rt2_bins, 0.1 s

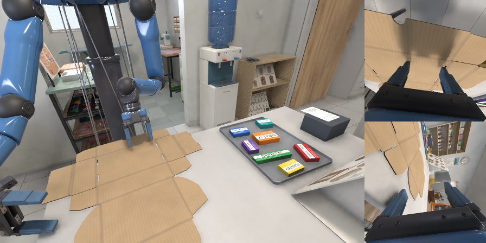R 618 -219 849, 30 94 -14, 0 15 99, 94. L 379 60 815, 42 0 -91, -1 100 0, 75. Base. Camera 990 6 1234, -80 32 -51, 40 91 -5

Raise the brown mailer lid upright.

0 128 128 128 128 128 128 0 128 127 122 128 128 128 51 128 128 128
